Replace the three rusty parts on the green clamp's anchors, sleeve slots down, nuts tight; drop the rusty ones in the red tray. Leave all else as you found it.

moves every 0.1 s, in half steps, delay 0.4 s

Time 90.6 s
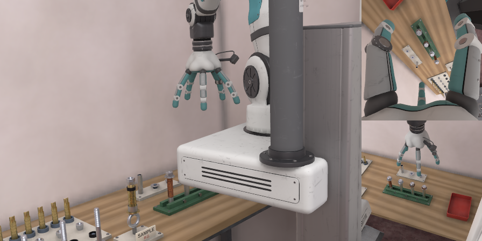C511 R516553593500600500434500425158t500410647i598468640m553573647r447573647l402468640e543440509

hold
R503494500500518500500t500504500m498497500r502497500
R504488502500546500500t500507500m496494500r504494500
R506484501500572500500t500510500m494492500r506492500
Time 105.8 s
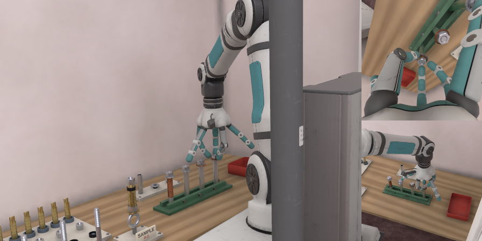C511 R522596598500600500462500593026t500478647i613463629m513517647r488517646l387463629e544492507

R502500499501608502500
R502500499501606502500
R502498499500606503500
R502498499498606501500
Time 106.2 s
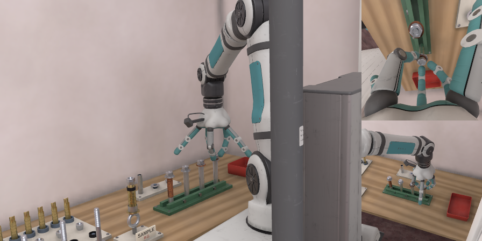C511 R522596598500600501540499592026t500478647i613463629m513517647r488517646l387463629e545492507

R502498499500606500500
R500500500500608500500
R500500500501608502500
R502498499500606500500
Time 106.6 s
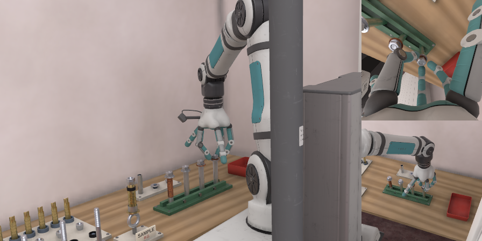C511 R522596598500600500594500535026t500478647i613463629m513517647r488517646l387463629e545492507

R502498499500606500500t500504500m498497500r502497500
R502498499500606500500t500506500m497496500r503496500
R502500499501586502500t500506500m497496500
R502500499501546502500t500505500m497496500r503496500
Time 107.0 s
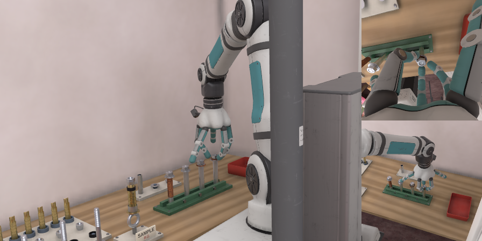C511 R522596598500600501590500457026t500478647i613463629m513517647r488517646l387463629e545492508

Rt500506496i499501501m497496497r503495497l501501501
R500498500t500513491i494502505m493491493r507489492l506502505
Rt500513491
Rt500511493i494502505m494494495r505491494l506502505
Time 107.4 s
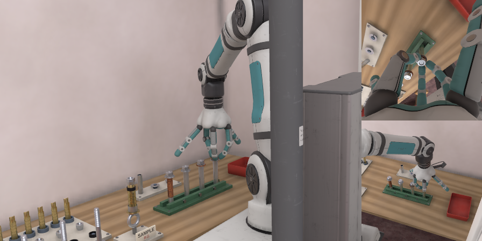C511 R522596598500600501543501410018t500484647i613463629m510514647r490515647l387463629e545492507

Rt500514491i494502505m492491493r507488492l506502505
R500494500t500516490i494502505m491489492r509486491l506502505
Rt500517490i494502504r509485490l506502504
Rt500518489i494502504m489488491r510484489l506502504
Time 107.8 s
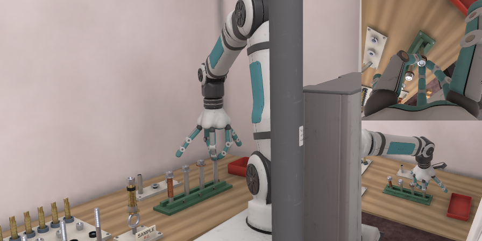C511 R522596598500600501541501409015t500485646i608465633m510512646r491514646l392465633e545492507

Rt500520487i494502504m488486489r511482487l506502504
Rt500522484i493502504m487484487r512480485l507502504
R500494500500496500500t500521485i493502504m487485488r512481486l507502504
R500494500500460500500t500518488m489488490r510484489
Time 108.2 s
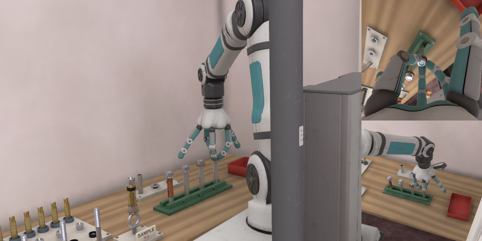C511 R522596598500600501542501409015t500486645i601467639m510512645r491514646l399467639e545492507

R500494500500418500500t500514491i495502502m491490492r508486491l505502502
R499494498500398500500t500513493m493490494r507487492
R500494497502392499500t500511493m495491494
R500494497502392499500t500511494m496491495r507488493
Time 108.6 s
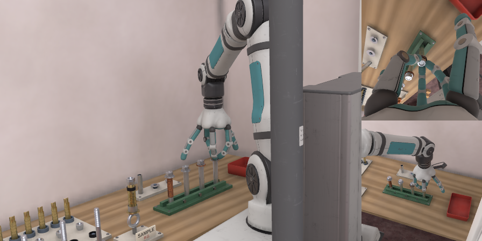C511 R522596598500600500546500411014t500486645i593470643m509513645r491514646l407469643e545492508

R500494497500392500500m496492495
R500494497500392500500t500511494m496493496r507489493
R500496497500392500500
R500496497499394498500m496494496r507490493
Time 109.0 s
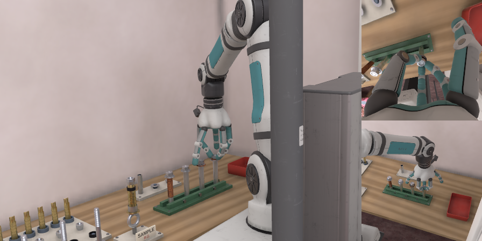C511 R522596598500600501594500467015t500485646i589471645m508513645r490514646l411471645e545492507

R502496499499394498500
R502496499500392500500
R503496498500392500500m497494497
R503496498500394500500
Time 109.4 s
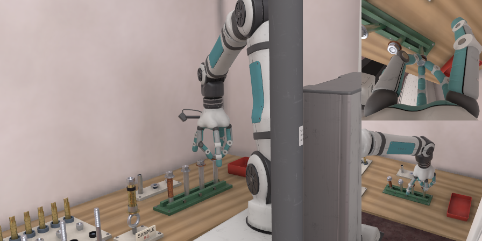C511 R522596598500600501589500545015t500485646i589471645m508512645r490514646l411471645e545492507

R503496498500394500500
R503496500502392499500
R503496500502392499500
R503496500500392500500
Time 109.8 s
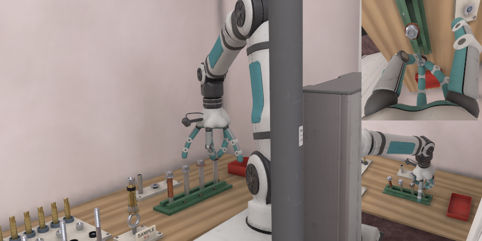C511 R522596598500600500530500595015t500485646i589471645m508512645r490514646l411471645e544492508

R503496500500394500500
R503496500502394499500
R503496500502392499500
R501496502502392499500
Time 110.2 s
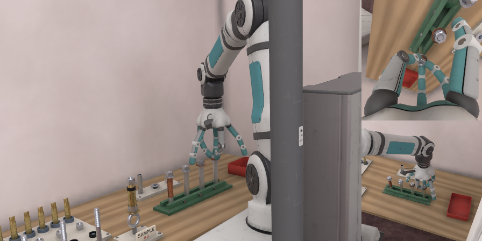C511 R522596598500600501452499588015t500485646i589471645m509512645r491514646l411471645e545492507

R502496503502392499500
R501496502502392499500
R501496502500394500500m496495496r505489494
R501496502500394500500
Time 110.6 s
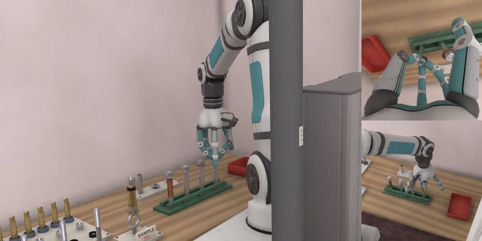C511 R522596598500600500404500527015t500485646i589471645m509512645r491514646l411471645e545492507

R500496503502392499500
R500496503502392499500
R500496503500394500500
R498496501500394500500
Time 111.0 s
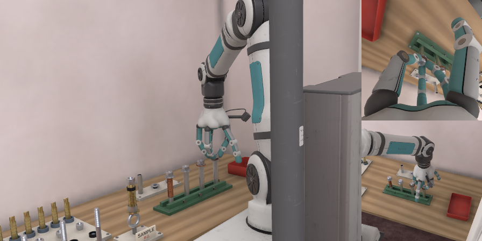C511 R522596598500600500414500449015t500485646i589471645m509512645r491514646l411471645e545492507

R498496501500416500500t500505497m498497498r503494497
Rt500499500m500499500r500499500
R500496500501516502500m501500500r500501500
R500496500501566502500t500499500m501500500
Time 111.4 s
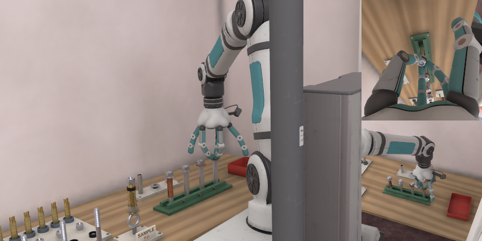C511 R522596598500600500467500406015t500485646i589471645m509512645r491514646l411471645e545492507

R500498500500598500500t500499500m500501499r499500499
R500498500500608500500t500498500i502499499r499500499l498499499
R500500500500608500500t500497500m499502499r498501500
R500500497500606500500m500502499r499501500
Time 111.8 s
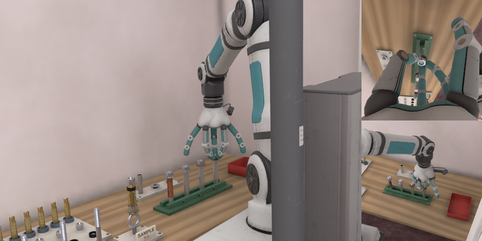C511 R522596598500600500490500400018t500484646i589471645m510513646r490516647l411471645e545492507

R502500499500606500500
R502498499501606502500t500499500i506498497m501501501l494498497
R500498500501608502500t500499500i514496492r499501500l486496492
R500498500498608501500t500499500i515495491l485495491
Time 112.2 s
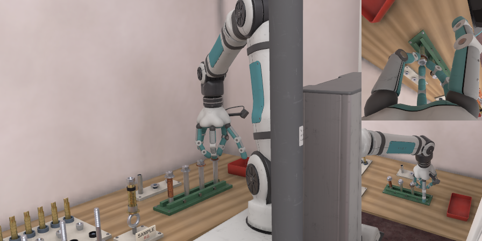C511 R522595598500600500422501437021t500481646i590471644m511515645r489516646l410471644e545492507

R502500499498606501500t500499500i514496490m501500501l486496490
R502500499500606500500i509497493l491497493
R502498499500608500500i506498494l494498494
R502498499501608502500i504498496l496499496
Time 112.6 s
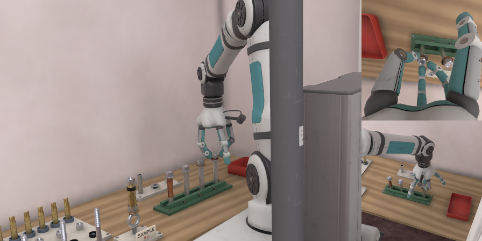C511 R522595598500600501401500512024t500480646i599468640m512517646r489517646l401468640e545492507

R502500499501606502500
R502498499500606500500l498499499
R500498500498606501500
R500498500501606502500
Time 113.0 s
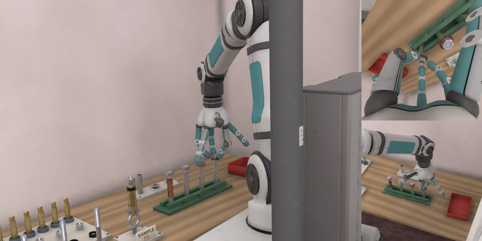C511 R522595598500600500440500580026t500479646i610464631m513517647r488517646l390464631e544492507

R502500499501606502500i501500500
R502500499500608500500
R502498499498608501500
R500498500501606502500
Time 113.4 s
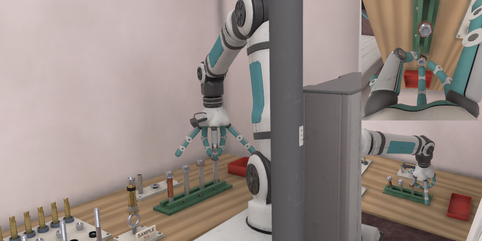C511 R522595598500600500515500599026t500479646i612463629m513517647r488517646l387463629e545492507

R502498499501606502500
R502500499500606500500
R502500499500606500500
R500498500500608500500
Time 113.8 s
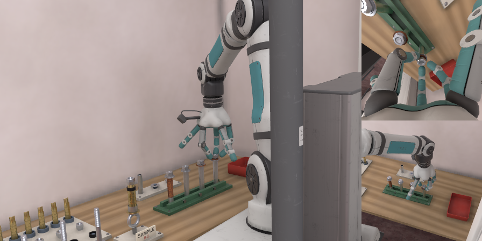C511 R522595598500600500582500558026t500479646i613463629m513517647r488517646l387463629e545492507

R502498499501608502500
R502498499501606502500t500502500m498498500r500499500
R502498499500606500500t500505500m497496500r502497500
R500498500500596500500m497496500
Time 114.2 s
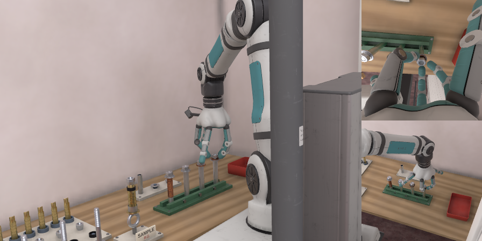C511 R522596598500600501600500492026t500479646i613463629m513517647r488517646l387463629e545492507

R500500500500558500500t500505500m497496499r502497500
R502500499500520500500t500504500m499499499r502497500
Rt500499500r502496500
Rt500504498i499500501m497496498r501498499
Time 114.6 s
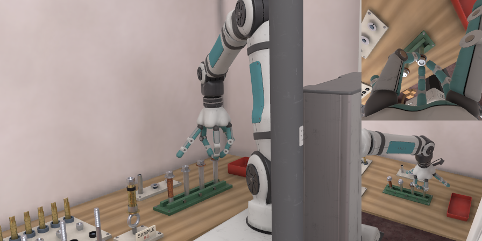C511 R522595598500600501556500417021t500482646i613463629m511515647r489516646l387463629e545492507

R502500499500490500500t500509495i497501503m494493496r504495496l503501502
R500498500500450500500t500511495i494502505m494492496r504495496l506502505
R502498499500412500500t500510495i493502506m495493496l506502505
R502498499500396500500i494502505m496491495r505494496l506502505
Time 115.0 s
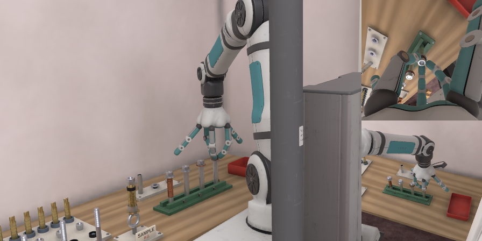C511 R522595598501600501541500409018t500483647i613463629m511514647r490514647l387463629e545492507

R502498499500394500500t500511493i494502505m495489494r507493495l506502505
R502498499500392500500t500513493i494502505m495488494l506502505
R502498499500392500500i494502504l506502504
R502498499500394500500r507493495l506502504
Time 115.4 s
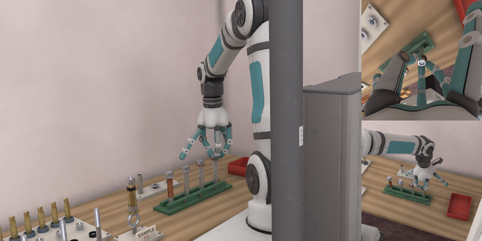C511 R522596598500600501577500436016t500485647i607465634m509514647r489513646l393465634e545492507

R503498500500394500500l506502504
R503498500500392500500i496501502l506502504
R503498500500392500500i495502503
R501498502500394500500
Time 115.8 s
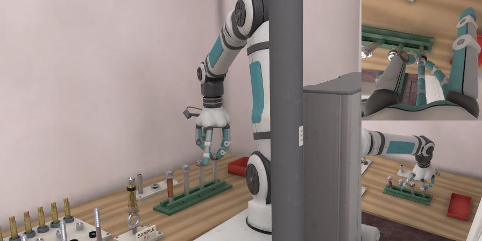C511 R522596598500600501599500510015t500485646i600467640m509513647r490513646l400467639e545492507

R501498502502394499500t500513492i495502503r507494495
R501498502502392499500
R501498502499392498500
R501498502499392498500
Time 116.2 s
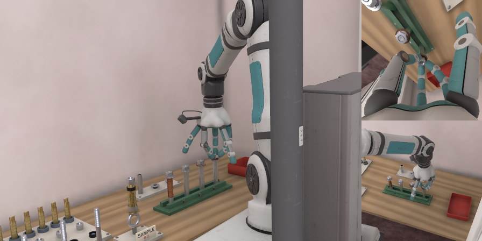C511 R522595598500600500562500579015t500485647i595469642m509513647r490512646l406469643e545492507

R501498502502392499500
R500498500502394499500
R500498500500394500500
R500498500500392500500
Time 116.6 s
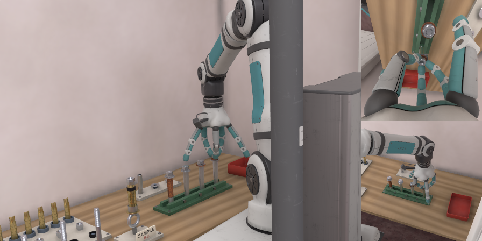C511 R522595598500600500486500599015t500485646i592470644m509513647r491512646l407470644e545492507

R500498500500392500500
R500498500500392500500m495488494l499500499
R500498500500394500500
R500498500502394499500
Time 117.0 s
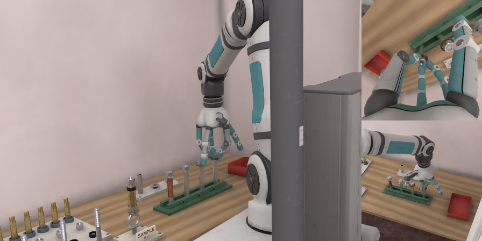C511 R522595598500600500419500559015t500485646i592470644m509513647r491512645l407470644e545492507

R500498500502392499500m495488493l502501501
R500498500500392500500
R502498499500394500500
R502498499502394499500
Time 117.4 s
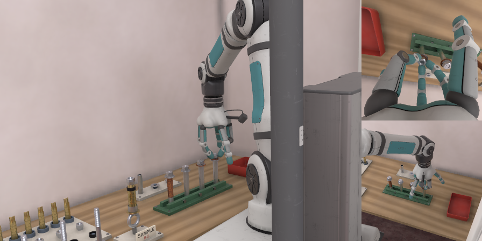C511 R522595598500600500401500483015t500485646i592470644m510513647r491513645l406470643e545492507

R502498499502392499500
R502498499500394500500t500512493m494489494r505494496l501500500
R502498499500426500500t500505497m497495497r502497498
Rt500499500m501500500r500501500l499500500
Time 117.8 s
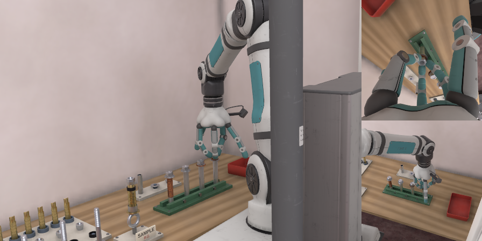C511 R522595598500600500444500417015t500485646i592470644m510513647r492513645l408470644e545492507

R502498499500526500500m501500500l499500500
R502498499500576500500m501500500r500501500
R502500499500600500500t500500499m501501500
R500500500500606500500t500499500m501502500r498501500
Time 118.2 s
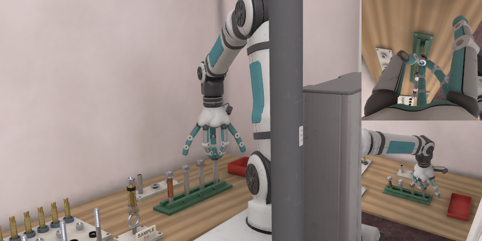C511 R522595598500600500501500400015t500485646i592470644m510513647r491513646l409471645e545492507

R500498500501608502500t500497500m502503500r497502500
R502498499501608502500t500497500r497502499
R502498499500606500500i501500499r499501500l499500499
R500500500498606501500i511496493m500501500l489496493
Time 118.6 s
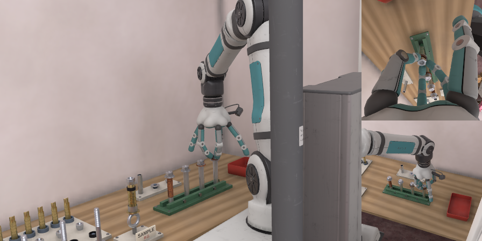C511 R522595598500600500450501413019t500483646i592470644m512514647r491515646l408470644e545492507

R500500500500608503500t500499500i513496492r500500501l487496492
R502498499500608500500i513496492l487495491
R502498499500606500500i512496491l490496492
R502500499500606500500i508497493r499500500l492497493
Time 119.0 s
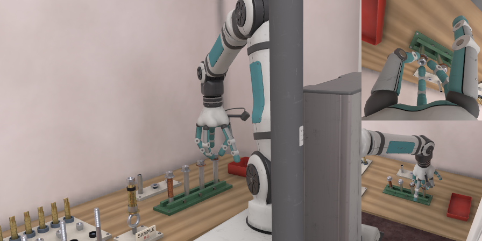C511 R522595598500600501406501466025t500480646i591470644m513516647r488517645l408471644e545492507

R502500499500608500500i505498495l494498494
R502498499501606502500i503499497
R500498500501606502500i504499496l498499498
R502498499500608503500i504499496
